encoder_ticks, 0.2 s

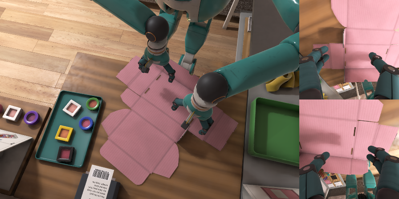R joints 111 28 -89 91 -86 73 -2, 440 67 90, 3 4 -100, -3 -100 -4, 95, tips 0 -58 146, 12 54 147, -12 53 146. L joints 95 65 -73 85 -85 82 -60, 564 246 126, 3 -7 -100, -19 -98 6, 101, tips 0 59 146, 12 -59 147, -12 -59 147. Torso joints 442. Base. Camera 822 241 817, -34 -19 -92, -46 89 -1
3315,2364,1034,3088,1069,2875,2026,95,0,-58,146,12,54,147,-12,53,146,3124,2783,1212,3016,1083,2978,1367,101,0,59,146,12,-59,147,-12,-59,147,442,0,0,2048

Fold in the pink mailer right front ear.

3331,2459,1045,3258,1057,2856,2335,77,0,-51,146,12,42,147,-12,40,146,3134,2802,1205,3085,1055,2982,1423,126,0,72,146,12,-73,147,-12,-73,146,442,0,0,2048
